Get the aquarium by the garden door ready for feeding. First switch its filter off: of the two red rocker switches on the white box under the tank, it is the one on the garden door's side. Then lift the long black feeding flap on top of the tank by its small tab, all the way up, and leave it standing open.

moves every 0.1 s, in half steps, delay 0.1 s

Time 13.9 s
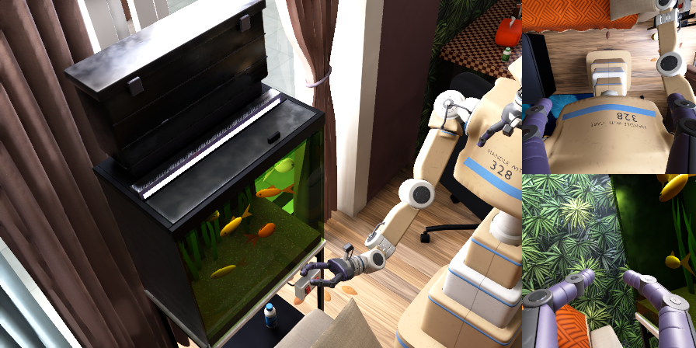C544 R506814455418472450447503585032t500476646i500524647e597802527 L632720478500600500428500570126t500575646i500426647e691693470

R492616484629490526500e500522525
R492624509632492527500e503526528
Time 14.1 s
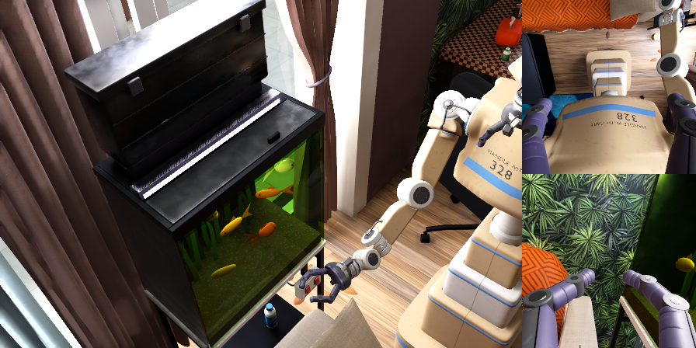C544 R505823452421485440446469578032t500476646i500524647e597803528 L632720478500600500428500570126t500575646i500426647e691693470

R495620535632492527500e503524527
R498608556627492527500e503520527
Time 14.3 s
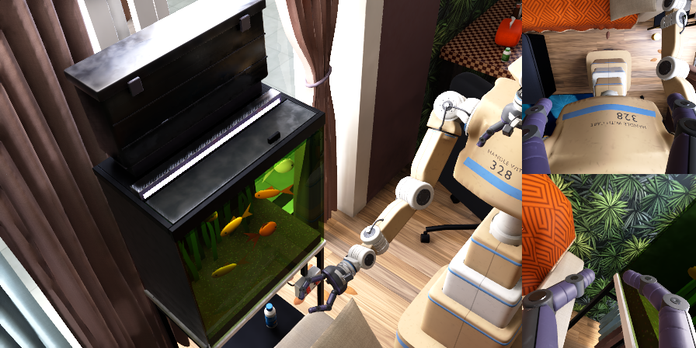C544 R504838454423509437450430551032t500476646i500524647e597807531 L632720478500600500428500570126t500575646i500426647e691693470

R505594570620492523500e503518527
R512578580613494521500e503518527
